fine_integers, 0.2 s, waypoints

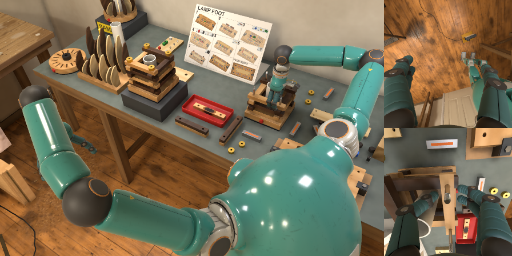R 417 -367 132, -1 0 -100, -40 92 0, 36, tips 0 -27 145, 12 26 147, -12 26 146. L 401 457 358, 0 -1 -100, 0 -100 1, 126, tips 0 75 145, 12 -74 147, -12 -74 147. Base. Camera -316 449 1112, 60 -34 -73, -53 -84 -5
41744,-36701,13163,6460,-30674,-3,3606,0,-2719,14541,1152,2591,14686,-1151,2604,14636,40092,45739,35830,31349,24,57,12610,0,7514,14545,1151,-7408,14653,-1152,-7408,14653,0,0,0

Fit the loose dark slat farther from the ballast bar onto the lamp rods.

41742,-36703,13900,6456,-30675,-1,3619,0,-2667,14533,1152,2575,14692,-1152,2616,14630,40094,45736,35825,31351,25,55,12610,0,7514,14545,1152,-7408,14653,-1151,-7408,14653,-12,6,-2
